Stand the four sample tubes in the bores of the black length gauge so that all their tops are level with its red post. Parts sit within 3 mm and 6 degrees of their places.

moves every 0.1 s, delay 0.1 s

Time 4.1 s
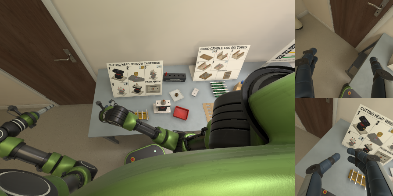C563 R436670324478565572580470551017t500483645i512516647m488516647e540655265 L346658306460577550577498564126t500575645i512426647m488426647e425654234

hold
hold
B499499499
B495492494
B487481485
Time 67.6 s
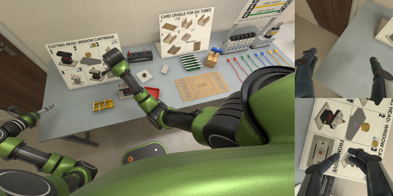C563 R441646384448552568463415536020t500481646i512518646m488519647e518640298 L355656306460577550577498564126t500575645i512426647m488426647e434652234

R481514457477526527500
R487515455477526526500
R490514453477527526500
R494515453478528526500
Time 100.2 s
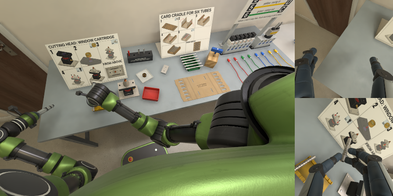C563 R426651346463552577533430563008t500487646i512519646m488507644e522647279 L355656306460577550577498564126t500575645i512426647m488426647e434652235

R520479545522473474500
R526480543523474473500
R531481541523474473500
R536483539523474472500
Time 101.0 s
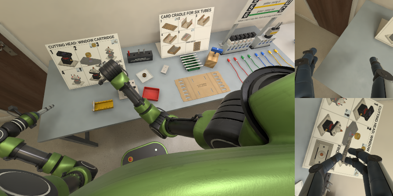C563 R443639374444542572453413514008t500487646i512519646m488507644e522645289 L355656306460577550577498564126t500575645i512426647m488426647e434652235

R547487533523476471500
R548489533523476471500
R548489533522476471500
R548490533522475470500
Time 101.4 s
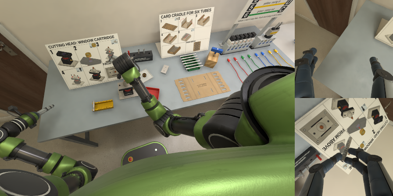C563 R458635385438543566429434477008t500487646i512519646m488507644e528646291 L355656306461577550577498564126t500575645i512426647m488426647e434652235

R547491534521475470500
R546493536521475470500
R544495538520475470500
R540499542519474470500
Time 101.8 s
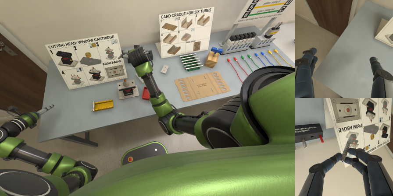C563 R473632397436550558424470442008t500487646i512519646m488507644e533647293 L355656306460577550577498564126t500575645i512426647m488426647e433652235

R534503546518474470500
R524509549517473471500
R512515551516472471500
R498524552515472472500
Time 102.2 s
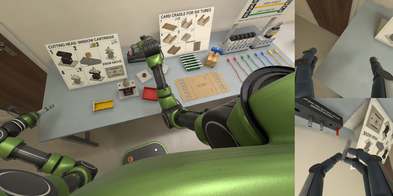C563 R485634414439562549446512417008t500487646i512519646m488507644e537643303 L355656306460577550577498564126t500575645i512426647m488426647e433652235

R487532550513474474500
R484538540509480480500
R486540528505487488500
R491534514503494494500
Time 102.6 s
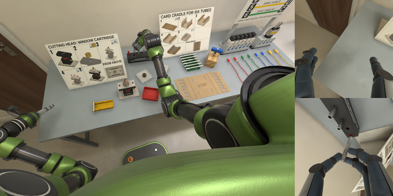C563 R479648429444572542476534409008t500487646i512519646m488507644e533643312 L352661306460577550577499564126t500575645i512426647m488426647e431657234

R495525505
R498515499t500500499
hold
R500502499t500501499
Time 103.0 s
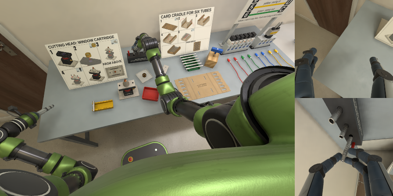C562 R479656438446574541482537409009t500487646i512519646m488507644e533640319 L353659312461577550578498563126t500575645i512426647m488426647e431655240

Rt500507497m500488493
Rt500514495m500490494
Rt500519494
hold
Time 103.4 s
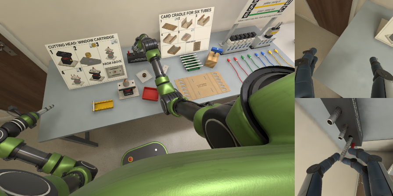C562 R479657438446574541482537409011t500482646i512519646m488502642e533640319 L353659312461577550578498563126t500575645i512426647m488426647e431655240

hold
Rt500503499
Rt500503498
R501500499500499500500t500504498
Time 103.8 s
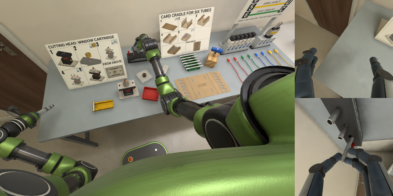C562 R479657438446574541482537409009t500486646i512519646m488506643e533640319 L353659312461577550578498563126t500575645i512426647m488426647e431655240

R500500499502498500500t500509496m500489494
R500500499504496500500t500513495
R499501499506494500500t500516493
R499501499507493499500
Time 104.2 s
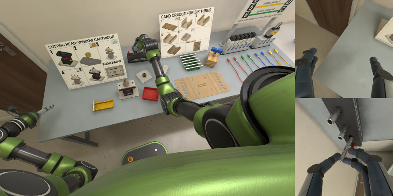C562 R478657438446573541484539409010t500484646i512519646m488504642e533640318 L353659312461577550578498563126t500575645i512426647m488426647e431655240

R499501499506494499500
R500501499
R501501499502498500500
R501500499
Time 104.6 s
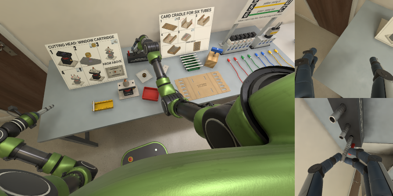C562 R478658438444571542490545411009t500487645i512519646m488507643e534641317 L353659312461577550578498563126t500575645i512426647m488426647e431655240

hold
hold
hold
R501499501498503502500
R502499502495505503500
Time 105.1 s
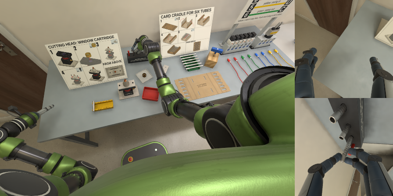C562 R478658438443571542491545411009t500487645i512519646m488507643e534641317 L353659312461577550578498563126t500575645i512426647m488426647e431655240

R502500501495505503500
hold
R501502499
R501504499
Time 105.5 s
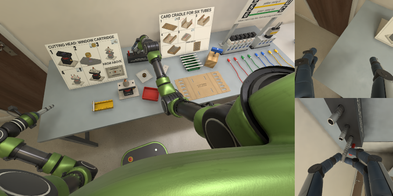C562 R478658438443571541485541410009t500487645i512519646m488507643e534641318 L353659312461577550578498563126t500575645i512426647m488426647e431655240

R501506499
R501506500
R500506500
R500505499
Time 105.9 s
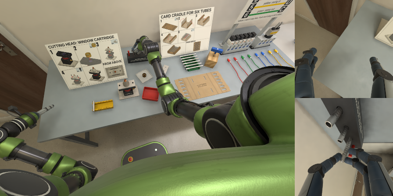C562 R478660438443571541485541410009t500487645i512519646m488507643e534641318 L353659312461577550578498563126t500575645i512426647m488426647e431655240

R500505499
R501506499
R501506499
R501506499
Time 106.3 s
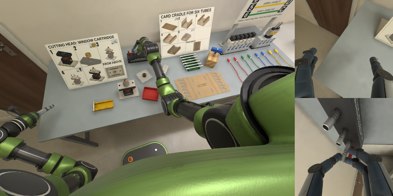C562 R478662438443571541485541410009t500487645i512519646m488507643e534641318 L353659312461577550578498563126t500575645i512426647m488426647e431655240

R501506499
R501506499
R501505499
R501505499
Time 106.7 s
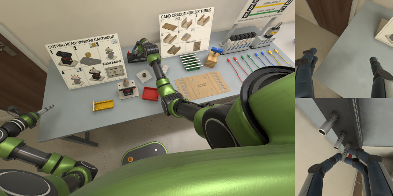C562 R478664438443571541485541410009t500487645i512519646m488507643e534641317 L353659312461577550578498563126t500575645i512426647m488426647e431655240

R501504499
R501505499
R501504499
R501505499
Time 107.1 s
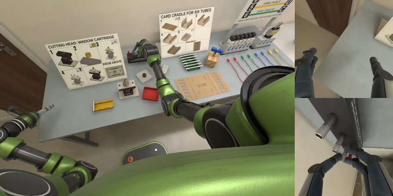C562 R478667438443571541485541410009t500487645i512519646m488507643e534641317 L353659312461577550578498563126t500575645i512426647m488426647e431655240

R501504499
R501504499
R501503499
hold
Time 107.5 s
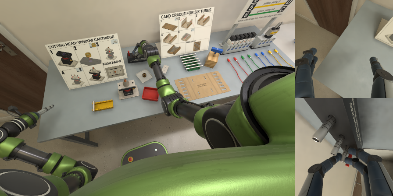C562 R478668438443571542485541410009t500487645i512519646m488507643e534641317 L353659312461577550578498563126t500575645i512426647m488426647e431655240

hold
R501499500500500500500
Rt500501501
Rt500502502
hold
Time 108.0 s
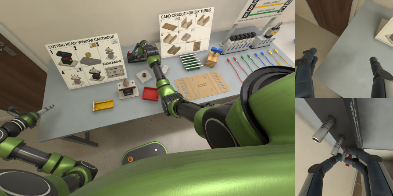C563 R479664433443571541486541410009t500486645i512519646m488506643e536638312 L355656306460577550577498564126t500575645i512426647m488426647e433652235

Rt500507499m500489494
Rt500510497m500490495
Rt500505498m500495497
R501499500t500500499m500499500
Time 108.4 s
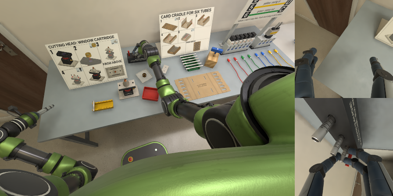C563 R479664433443571541486541410010t500485648i512519646m488506642e536638312 L355656306460577550577498564126t500575645i512426647m488426647e433652235

R501496499t500497500i500502500m500501500
R501492499t500496500i500503500m500502500
R501487499t500495500i500505500m500503500
R501480500t500492499i500507500m500507501
R501473496500501501500t500495499i500503500m500510503
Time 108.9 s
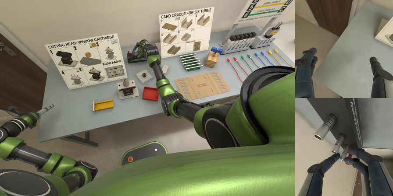C562 R478666438443571542485541410016t500481648i512521647m488508643e534641317 L353659312461577550578498563126t500575645i512426647m488426647e431655240

R501464489499502502500t500498499i500499500
R501458477496507506500t500501499i500496500m500506502
R500453466492516512500i500496500m500504501
R498453458488524519500t500501499
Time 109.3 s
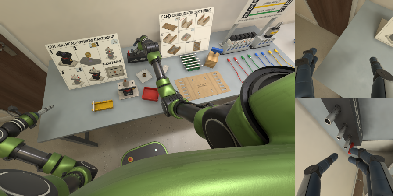C562 R478656436443570542482540410026t500477646i512523647m488517646e534642316 L353659312461577550578499563126t500575645i512426647m488426647e431655240

R494457455485529523500m500502501
R488465455484531526500
R480474456482531526500
R473484458481531527500
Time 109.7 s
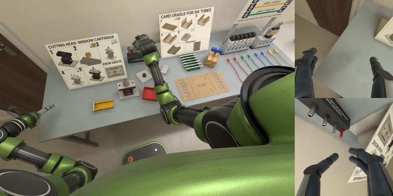C563 R477638417440563549449518416025t500478645i512520647m488520646e534643303 L355656306460577550577498564126t500575645i512426647m488426647e433652234

R466493460481530527500
R461501463480529527500
R459507466480529526500
R458511469479528527500
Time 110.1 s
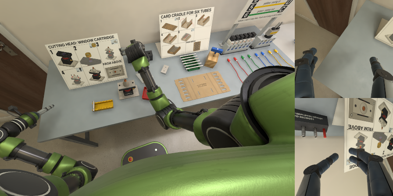C563 R467634403440556558423482438025t500478645i512520647m488520647e529644298 L355656306460577550577498564126t500575645i512426647m488426647e433652235

R458514471479528527500
R459516472478527527500
R460517472478527527500
R462517471478527527500
